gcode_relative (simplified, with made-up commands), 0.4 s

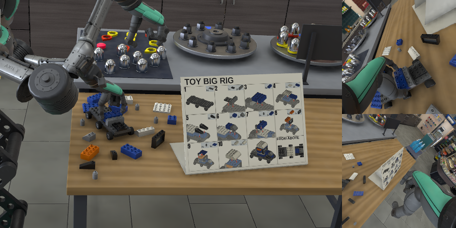R 500 -131 416, 0 0 -100, 96 29 0, 36, tips 15 12 112, 15 82 114, 6 43 74, -10 40 66, -21 39 59. L 427 152 57, 1 0 -100, -90 -44 0, 39, tips 15 -10 124, 15 -82 125, 7 -45 63, -10 -43 56, -22 -42 51. Base. Camera 344 -1588 969, 14 88 -46, 99 -12 8

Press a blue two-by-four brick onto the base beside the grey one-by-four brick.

T1 G91 G1 X0.0 Y0.0 Z0.0 A0.0 B0.0 C0.0 S36.7
T2 G91 G1 X0.3 Y-0.2 Z-3.2 A0.0 B0.0 C0.0 S23.6
T2 M100 (thumb) 1.3 -0.2 -0.8
